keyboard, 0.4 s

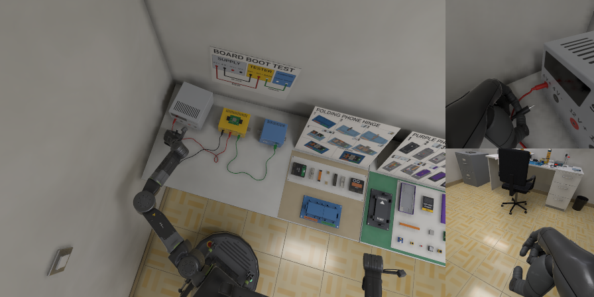R 729 1313 -312, 49 86 -9, -17 -1 -98, 10, tips 17 29 106, 18 65 108, 7 44 74, -10 41 66, -22 39 60. L -262 1386 463, 20 87 45, 92 0 -40, 0, tips 19 -36 106, 19 -55 108, 6 -45 63, -10 -43 56, -22 -42 51. Base. Camera 1416, 0 97 26, 100 0 0

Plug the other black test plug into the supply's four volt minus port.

L> d1 f1 w5 thumb -2 10 7 index -3 -8 7 middle 0 0 -1 ring 0 0 -2 little -1 0 -1
